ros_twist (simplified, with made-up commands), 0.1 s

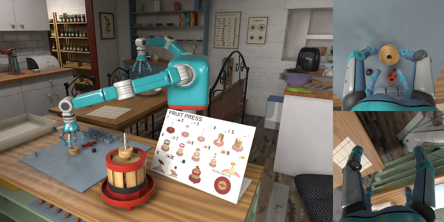R 394 -280 319, 0 0 -100, 0 100 0, 126, tips 0 -73 123, 72 0 123, 0 72 123, -72 0 123. L 570 526 64, -1 0 -100, 97 25 -1, 61, tips 0 37 123, 38 0 123, 0 -37 123, -38 0 123. Base. Camera -94 1620 632, 15 -94 -31, -99 -15 0

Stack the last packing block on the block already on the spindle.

right_twist: {linear: {x: 0.000, y: 0.000, z: 0.000}, angular: {x: 0.00, y: 0.00, z: 0.00}}
right_gripper: {position: 0.126}
right_thumb: {thumb_x: 0.000, thumb_y: 0.000, thumb_z: 0.000}
right_index: {index_x: 0.000, index_y: 0.000, index_z: 0.000}
right_middle: {middle_x: 0.000, middle_y: 0.000, middle_z: 0.000}
right_ring: {ring_x: 0.000, ring_y: 0.000, ring_z: 0.000}
left_twist: {linear: {x: 0.000, y: -0.001, z: -0.093}, angular: {x: 0.02, y: -0.04, z: -0.04}}
left_gripper: {position: 0.062}
left_thumb: {thumb_x: 0.000, thumb_y: 0.000, thumb_z: 0.000}
left_index: {index_x: 0.000, index_y: 0.000, index_z: 0.000}
left_middle: {middle_x: 0.000, middle_y: 0.000, middle_z: 0.000}
left_ring: {ring_x: 0.000, ring_y: 0.000, ring_z: 0.000}
cmd_vel: {linear: {x: 0.000, y: 0.000}, angular: {z: 0.00}}
